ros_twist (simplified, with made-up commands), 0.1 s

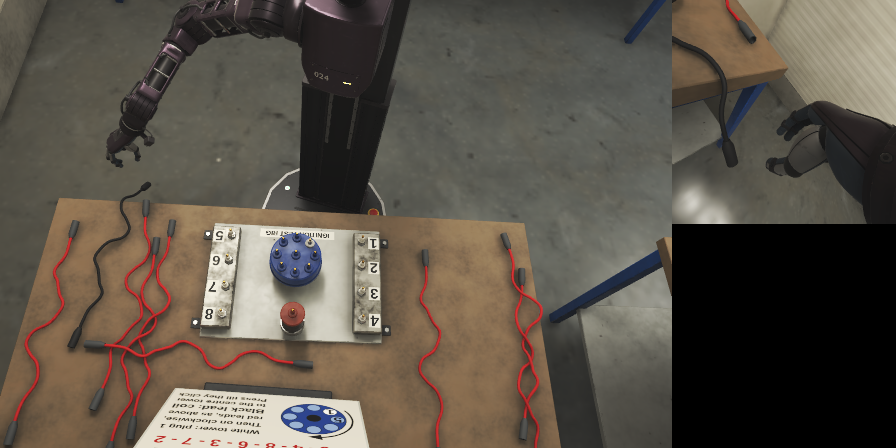R 304 -526 832, 1 8 -100, 58 -81 -6, 34, tips 13 16 105, 20 63 106, 5 63 105, -8 34 55, -18 32 50. Base. Camera 919 159 2069, -44 -5 -90, -28 96 8

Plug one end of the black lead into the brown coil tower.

twist: {linear: {x: 0.013, y: -0.053, z: -0.014}, angular: {x: 0.05, y: 0.64, z: 0.20}}
gripper: {position: 0.033}
thumb: {thumb_x: 0.000, thumb_y: 0.000, thumb_z: 0.000}
index: {index_x: 0.000, index_y: 0.000, index_z: 0.000}
middle: {middle_x: 0.000, middle_y: 0.000, middle_z: 0.000}
ring: {ring_x: 0.000, ring_y: 0.000, ring_z: 0.000}
little: {little_x: 0.000, little_y: 0.000, little_z: 0.000}
cmd_vel: {linear: {x: 0.000, y: 0.000}, angular: {z: 0.00}}
